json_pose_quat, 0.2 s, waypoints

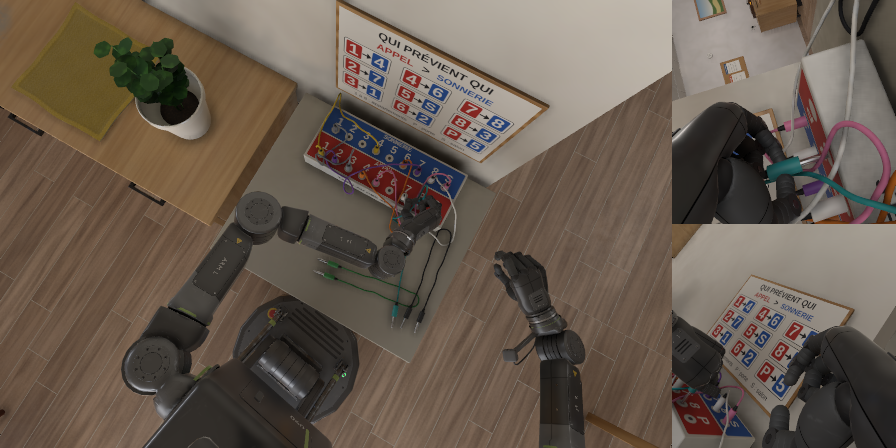R 611 -173 196, 33 73 -60, 25 55 80, 10, tips 17 29 106, 18 65 108, 6 43 74, -10 41 66, -21 39 60. L 649 43 101, 70 59 -41, -67 74 -7, 0, tips 18 -36 106, 18 -57 108, 6 -45 63, -10 -43 56, -22 -42 51. Base. Camera 339 72 1050, 12 10 -99, 64 -77 0
{"right": {"position": [0.611, -0.173, 0.196], "rotation": [0.097, 0.190, 0.875, 0.436], "gripper": 0.010, "thumb": [0.017, 0.029, 0.106], "index": [0.018, 0.065, 0.108], "middle": [0.006, 0.043, 0.074], "ring": [-0.010, 0.041, 0.066], "little": [-0.021, 0.039, 0.060]}, "left": {"position": [0.649, 0.043, 0.101], "rotation": [0.515, -0.317, 0.778, 0.167], "gripper": 0.000, "thumb": [0.018, -0.036, 0.106], "index": [0.018, -0.057, 0.108], "middle": [0.006, -0.045, 0.063], "ring": [-0.010, -0.043, 0.056], "little": [-0.022, -0.042, 0.051]}, "base": [0.000, 0.000, 0.000]}

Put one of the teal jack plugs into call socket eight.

{"right": {"position": [0.611, -0.173, 0.197], "rotation": [0.097, 0.190, 0.875, 0.435], "gripper": 0.011, "index": [0.017, 0.065, 0.108], "ring": [-0.010, 0.041, 0.065], "little": [-0.022, 0.039, 0.059]}, "left": {"position": [0.647, 0.042, 0.101], "rotation": [0.510, -0.303, 0.781, 0.196], "thumb": [0.019, -0.050, 0.099], "index": [0.021, -0.043, 0.099], "middle": [0.006, -0.045, 0.062], "ring": [-0.010, -0.044, 0.055]}}
